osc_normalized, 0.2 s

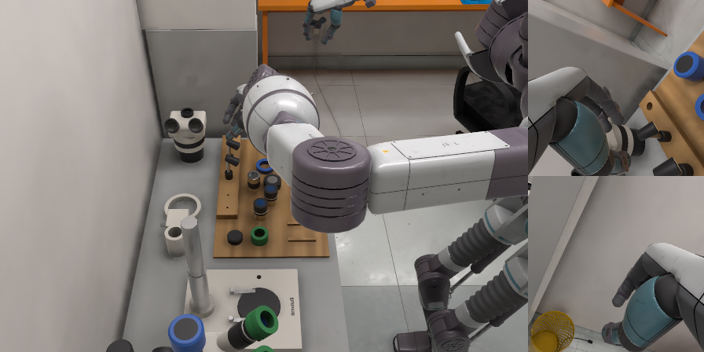R 441 -601 1053, 18 -3 -98, 97 -17 18, 15, tips 22 33 154, 23 83 155, 9 55 93. L 696 -207 1015, 51 1 -86, 0 100 1, 40, tips 21 -28 153, 33 -89 155, 9 -88 155. Base. Camera 618 868 1893, 0 -71 -70, -100 1 0

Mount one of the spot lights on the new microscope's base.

[0.000, 0.000, 0.000, 0.000, 0.000, 0.000, 0.75, 0.000, 0.000, 0.000, 0.000, 0.000, 0.000, 0.000, 0.000, 0.000, -0.014, -0.061, -0.126, 0.001, -0.004, -0.003, 0.33, 0.000, 0.000, 0.000, 0.000, 0.000, 0.000, 0.000, 0.000, 0.000, 0.000, 0.000, 0.000]
